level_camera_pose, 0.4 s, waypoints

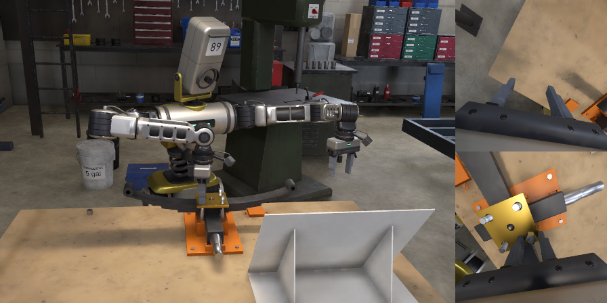R -59 582 1220, 0 100 0, -1 0 -100, 29. L 407 539 1373, 0 100 0, -88 0 -48, 64. Base. Camera 720, 1 33 94, 100 -3 0
R485646555500600500499500400029 L602635593500600500412500452064 B500500500

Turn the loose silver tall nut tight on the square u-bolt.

R485646555500600500581500442029
